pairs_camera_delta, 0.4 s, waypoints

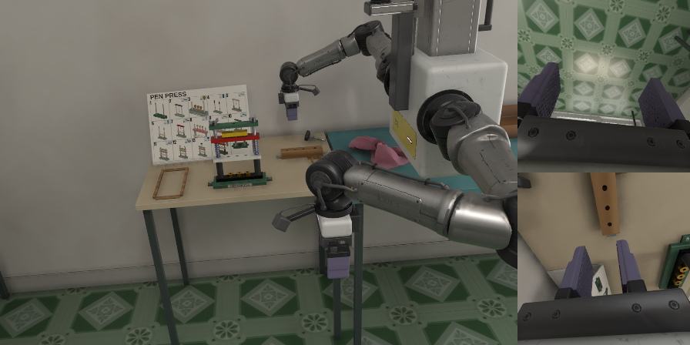R 132 -227 1977, 9 89 44, 5 44 -90, 31. L 144 158 956, 8 89 45, -2 -45 89, 94. Base. Camera 1628, -8 -89 -45

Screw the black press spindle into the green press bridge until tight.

R: position x=+89 y=+21 z=+136 rotation rx=+1.5 ry=+14.0 rz=+6.9 | L: position x=+0 y=+0 z=+0 | base forward=+0 left=+0 turn_left=+0.0
